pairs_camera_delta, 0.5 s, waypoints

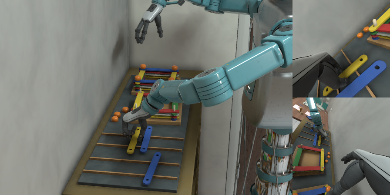R 19 -249 1906, 0 91 41, -73 28 -62, 96, tips 15 -12 123, 21 106 124, 4 106 125. L -43 146 1643, 0 91 41, 99 5 -12, 8, tips 15 -30 124, 15 -62 125, 6 -44 72. Base. Camera 834, -1 -91 -41

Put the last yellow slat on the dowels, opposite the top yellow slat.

R: position x=+0 y=+0 z=+0 | L: position x=+26 y=-56 z=+18 rotation rx=-0.3 ry=+0.1 rz=-0.3 grip=-8 thumb thumb_x=+2 thumb_y=-16 thumb_z=-5 index index_x=+2 index_y=+14 index_z=-5 middle middle_x=+0 middle_y=+0 middle_z=-5 | base forward=+0 left=+0 turn_left=+0.0
